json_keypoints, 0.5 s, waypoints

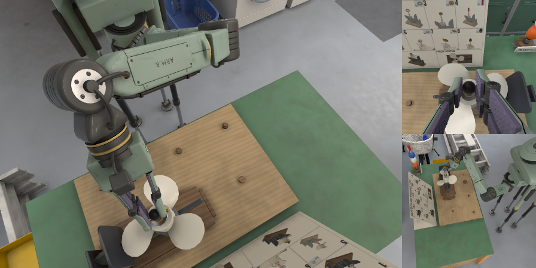R 772 -162 294, 62 -5 -78, -8 -100 0, 20. Base. Camera 863 -102 736, -37 20 -91, 51 86 -2
{"arm": {"points": [696.9, -156.5, 387.7, 773.1, -142.1, 294.0, 770.1, -181.7, 294.0]}, "base": [0.0, 0.0, 0.000]}

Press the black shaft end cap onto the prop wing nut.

{"arm": {"points": [696.8, -156.1, 376.0, 772.2, -151.7, 282.2, 770.7, -171.6, 282.2]}, "base": [0.0, 0.1, 0.000]}
